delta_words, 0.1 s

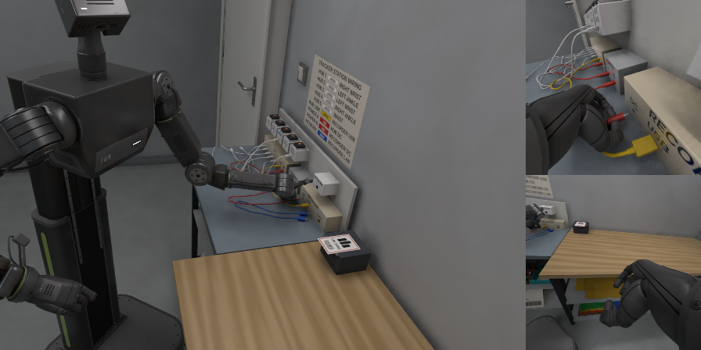R -322 663 581, 9 85 52, 99 0 -16, 14, tips 14 20 90, 14 58 91, 6 36 62, -8 34 55, -18 33 50. L 211 831 1275, 51 85 16, 31 -1 -95, 1, tips 15 -28 90, 16 -46 91, 6 -38 53, -9 -36 47, -19 -35 43. Base. Camera 843, 5 49 87, 100 -10 0

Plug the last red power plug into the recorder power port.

R right 0t500500500i500500500m500500499r500500499l500500500 L right 4 down 1 away 3 ccw 3 tipleft 2 close 1t501491496i501507496m500500500r500500501l500500501 B500500500
